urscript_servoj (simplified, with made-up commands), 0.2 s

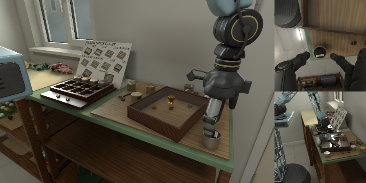R joints 27 45 -11 110 21 27 -57, 567 -366 95, 3 1 -100, 100 5 3, 66, tips 0 -46 176, 30 123 159, 0 43 178, -30 124 157. Torso joints 577. Base. Camera 94 -457 381, 69 60 -40, 66 -76 0
servoj([0.4787, 0.7778, -0.1974, 1.9158, 0.3620, 0.4640, -0.9957])
rq_move(145)
set_thumb([0.000, -0.046, 0.176])
set_index([0.030, 0.123, 0.159])
set_middle([0.000, 0.043, 0.178])
set_ring([-0.030, 0.124, 0.157])
set_torso([0.577])
set_base([0.000, 0.000, 0.0000])

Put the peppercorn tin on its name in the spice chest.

servoj([0.4868, 0.7954, -0.1906, 1.9075, 0.3641, 0.4543, -1.0000])
set_thumb([0.000, -0.045, 0.176])
set_index([0.030, 0.125, 0.157])
